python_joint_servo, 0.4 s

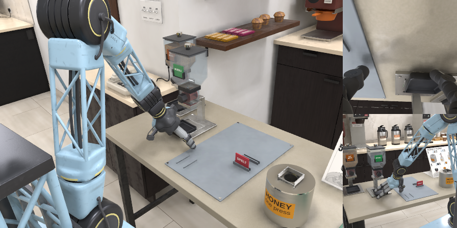R joints -4 7 18 135 -57 20 -9, 594 129 30, 50 -8 -86, 16 99 1, 116, tips 0 -71 176, 30 124 157, 0 69 178, -30 124 157. Torso joints 254. Base. Camera -205 -549 697, 66 59 -47, 64 -77 -6
arm.servo_j([-0.072, 0.119, 0.308, 2.350, -0.988, 0.354, -0.150])
arm.gripper.move(0.116)
arm.move_thumb(0.000, -0.071, 0.176)
arm.move_index(0.030, 0.124, 0.157)
arm.move_middle(0.000, 0.069, 0.178)
arm.move_ring(-0.030, 0.124, 0.157)
torso.move(0.254)
base.move(0.000, 0.000, 0.000)

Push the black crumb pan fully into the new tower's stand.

arm.servo_j([-0.062, 0.150, 0.294, 2.323, -1.006, 0.347, -0.157])
arm.gripper.move(0.117)
